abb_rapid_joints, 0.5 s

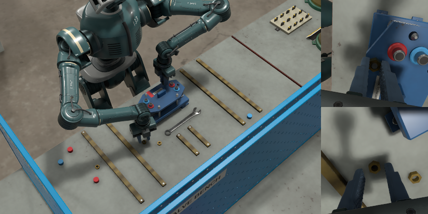R joints 81 37 -108 108 -104 70 -89, 400 -134 847, 0 0 -100, 29 96 0, 31. L joints 104 33 -114 139 86 -70 -169, 264 103 952, 0 0 -100, 100 -6 0, 17. Torso joints 430. Base. Camera 1197 -698 2364, -47 39 -80, 64 77 0
T_ROB_R: MoveAbsJ [81.3,36.9,-107.7,107.6,-104.1,70.5,-89.0], vmax, fine, tool0;
T_ROB_R: g_MoveTo 31.4;
T_ROB_L: MoveAbsJ [104.1,32.8,-114.2,138.7,85.6,-70.2,-169.2], vmax, fine, tool0;
T_ROB_L: g_MoveTo 16.9;
Set_torso [429.5];
Set_base [0.0,0.0,0.0];

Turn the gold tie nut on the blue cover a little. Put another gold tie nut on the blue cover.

T_ROB_L: MoveAbsJ [103.8,32.7,-114.3,138.4,85.5,-70.5,-166.7], vmax, fine, tool0;
T_ROB_L: g_MoveTo 31.9;
